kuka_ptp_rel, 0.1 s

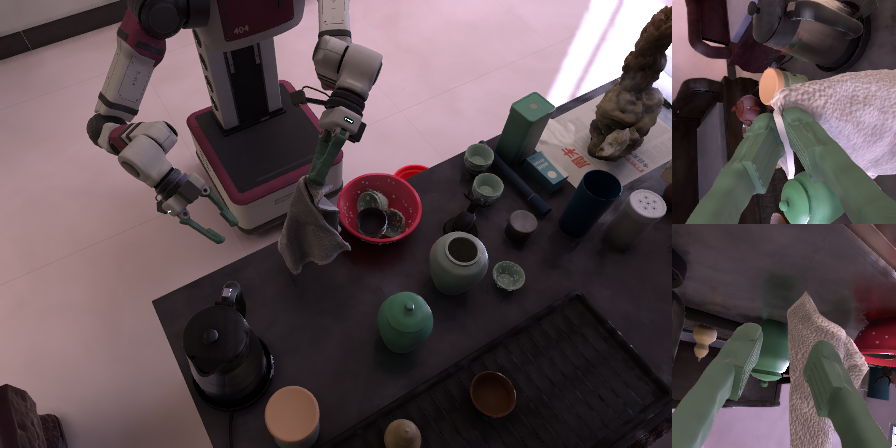R joints 9 44 124 56 -69 2, 504 -287 122, 67 42 -61, -49 87 5, 30. L joints 68 -15 81 25 -83 113, 607 -122 302, 49 -73 -47, -70 -1 -71, 2. Torso joints 370. Camera 1111 -378 1021, -47 28 -84, 50 86 0

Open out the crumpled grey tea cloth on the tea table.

L: GRIP(0.0)
